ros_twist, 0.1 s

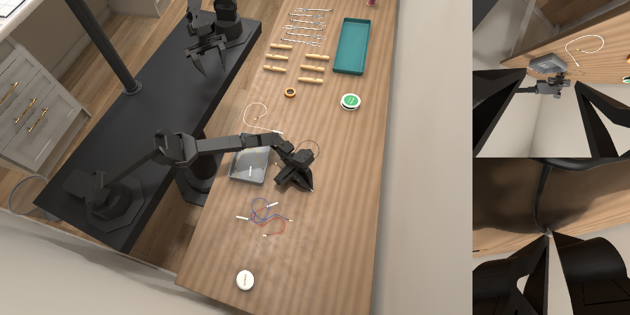R 667 -170 15, 77 -31 -56, 37 93 -1, 6. L 228 60 165, 57 -52 -64, 68 74 0, 66. Camera 653 -506 818, -28 38 -88, 90 42 -11

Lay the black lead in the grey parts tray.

right_twist: {linear: {x: -0.010, y: -0.010, z: 0.040}, angular: {x: 0.07, y: 0.03, z: -0.03}}
right_gripper: {position: 0.000}
left_twist: {linear: {x: 0.000, y: 0.000, z: 0.000}, angular: {x: 0.00, y: 0.00, z: 0.00}}
left_gripper: {position: 0.066}
